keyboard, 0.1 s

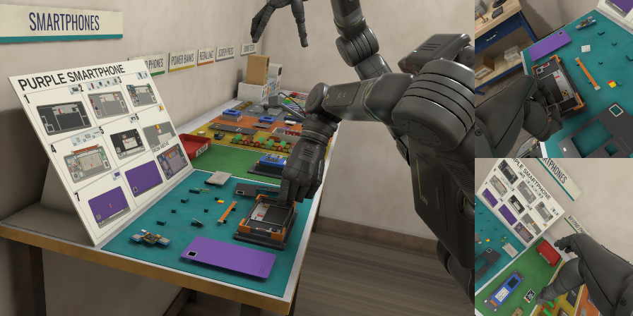R 107 45 1028, 0 100 0, -100 0 3, 96, tips 15 -12 123, 21 106 124, 4 106 125, -13 107 122, -28 104 102. L 127 355 784, -16 96 22, 26 -17 95, 5, tips 18 -32 107, 18 -60 108, 6 -45 65, -10 -42 58, -22 -41 52. Base. Camera 386, 3 32 95, 100 -9 0

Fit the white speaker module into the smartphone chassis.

L> d1 f1 x5
